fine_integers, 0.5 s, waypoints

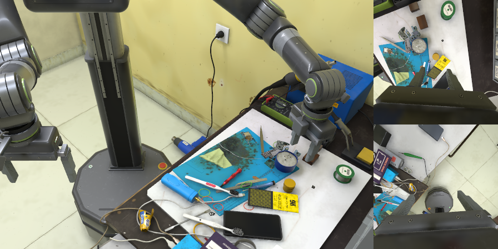R 599 10 292, 0 0 -100, 0 -100 0, 110. L 430 614 182, 0 0 -100, 92 39 0, 54. Camera 1022 301 836, -72 1 -69, 1 100 0
59907,955,29182,31396,-17,-24,11000,42972,61355,18168,17319,26178,-41,5359

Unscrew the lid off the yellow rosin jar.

59958,971,19713,31404,-12,-18,11000,42971,61384,8730,17316,26181,-42,5359
